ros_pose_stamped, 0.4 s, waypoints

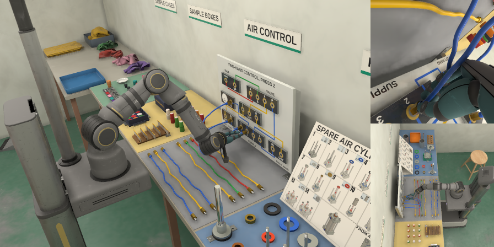R 613 3 82, 100 -3 -9, -1 94 -34, 4, tips 13 30 105, 18 46 106, 3 47 105. Base. Camera -79 -1129 881, 33 82 -48, 89 -43 -12
pose: {position: {x: 0.6130, y: 0.0031, z: 0.0819}, orientation: {x: -0.118, y: 0.730, z: -0.126, w: 0.661}}
gripper: {position: 0.0044}
thumb: {thumb_x: 0.0130, thumb_y: 0.0299, thumb_z: 0.1050}
index: {index_x: 0.0179, index_y: 0.0463, index_z: 0.1055}
middle: {middle_x: 0.0033, middle_y: 0.0475, middle_z: 0.1052}
base: {forward: 0.0000, left: 0.0000, turn_left: 0.000}

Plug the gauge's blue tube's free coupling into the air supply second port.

pose: {position: {x: 0.6168, y: 0.0030, z: 0.0849}, orientation: {x: -0.119, y: 0.730, z: -0.127, w: 0.661}}
gripper: {position: 0.0000}
thumb: {thumb_x: 0.0131, thumb_y: 0.0366, thumb_z: 0.1045}
index: {index_x: 0.0177, index_y: 0.0404, index_z: 0.1047}
middle: {middle_x: 0.0032, middle_y: 0.0392, middle_z: 0.1054}
